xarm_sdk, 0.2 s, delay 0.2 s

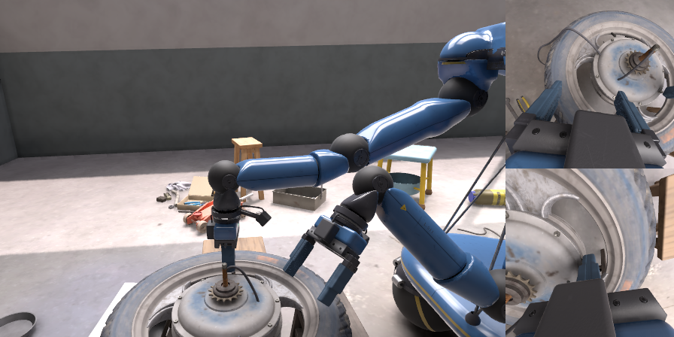R 726 -58 335, 1 0 -100, -13 -99 -1, 0. L 581 124 404, 63 29 -72, 42 -91 0, 94. Camera 721 665 785, -8 -96 -28, -100 9 -3
right.set_servo_cartesian([726.1, -57.8, 335.3, -179.7, -0.4, -7.3])
right.set_gripper_position(0)
left.set_servo_cartesian([580.7, 124.0, 403.5, 179.8, -44.0, 24.8])
left.set_gripper_position(850)

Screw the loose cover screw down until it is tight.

right.set_servo_cartesian([725.2, -52.0, 335.1, -179.5, -0.3, -7.3])
left.set_servo_cartesian([580.7, 124.0, 403.6, 179.8, -44.0, 24.7])
